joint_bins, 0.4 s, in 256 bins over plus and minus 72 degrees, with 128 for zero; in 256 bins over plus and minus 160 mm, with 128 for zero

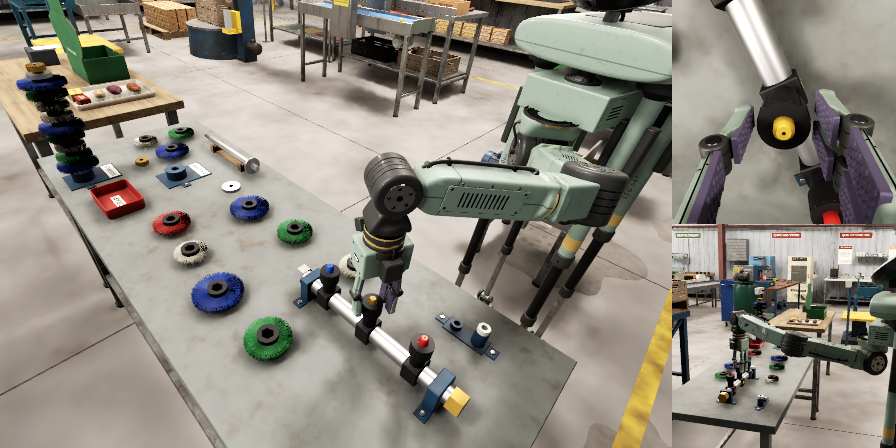R joints -47 105 87 69 -103 -98 -101, 829 127 116, 0 0 -100, -98 20 0, 47. Torso joints 535. Base. Camera 1126 441 617, -44 -66 -61, -85 52 5

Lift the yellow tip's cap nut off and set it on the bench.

128 125 124 128 132 126 211 100 129 128 128 128
